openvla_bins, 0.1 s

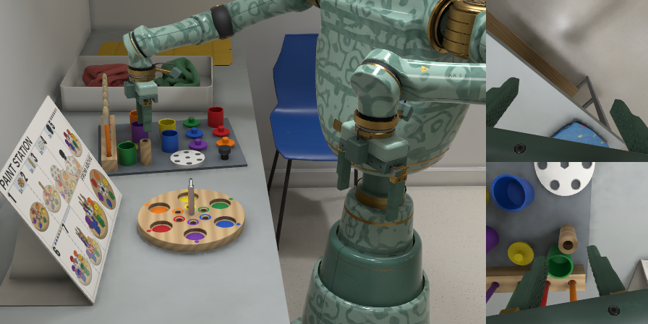R -254 -101 1793, -2 90 44, 38 41 -83, 48. L 207 59 1163, -2 89 45, 54 39 -75, 110. Base. Camera 843, 1 -89 -45

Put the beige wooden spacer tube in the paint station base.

128 129 129 128 128 128 111 128 128 128 128 128 128 255 128 128 128
